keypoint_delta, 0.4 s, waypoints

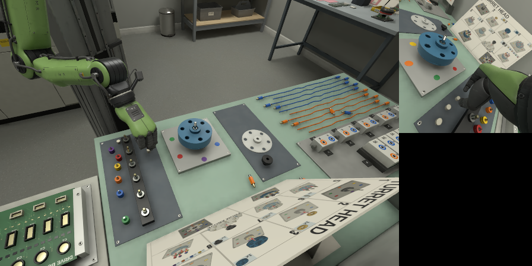R -135 468 373, -4 100 -4, 72 0 -69, 9, tips 15 30 124, 15 64 125, 6 44 74, -10 40 66. Base. Camera 1365, 4 74 67, 100 -5 0

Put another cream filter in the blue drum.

R500525500496501502503501497t500499501i500501501m500500500r500500500 B500500500
